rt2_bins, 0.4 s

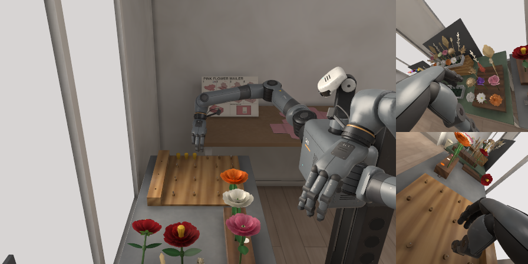R 530 -402 145, 0 0 -100, 24 97 0, 36, tips 17 20 123, 26 73 125, 6 73 125, -13 40 67. L 299 478 472, 1 0 -100, -82 -58 -1, 96, tips 17 13 122, 29 -106 123, 6 -107 125, -18 -107 121. Base. Camera 594 1067 910, -3 -91 -42, -100 4 -1

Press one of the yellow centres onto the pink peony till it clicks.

0 144 67 102 129 129 110 160 128 128 128 128 128 128 128 128 128 128 128 128 128 128 128 128 128 128 0 128 128 128 128 128 128 128 128 128 128 128 128 128 128 128
